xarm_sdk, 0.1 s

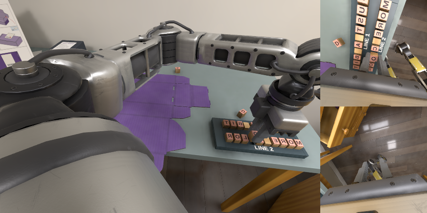R 270 -370 113, 0 0 -100, -68 -74 0, 34. L 422 96 56, 0 0 -100, -69 -73 0, 21. Base. Head 54 46. Camera 87 66 386, 41 57 -72, 81 -58 0
right.set_servo_cartesian([270.5, -369.8, 112.7, 179.9, 0.0, -42.7])
right.set_gripper_position(261)
left.set_servo_cartesian([422.0, 95.9, 56.0, 179.8, 0.0, -43.3])
left.set_gripper_position(161)
base.move(0.0, 0.0, 0.0)
head.move(54.3, 45.8)

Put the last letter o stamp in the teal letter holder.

right.set_servo_cartesian([270.5, -369.9, 112.6, 179.9, 0.0, -42.7])
left.set_servo_cartesian([422.5, 95.6, 49.9, 179.9, 0.0, -43.3])
left.set_gripper_position(0)
base.move(0.2, -0.1, 0.0)
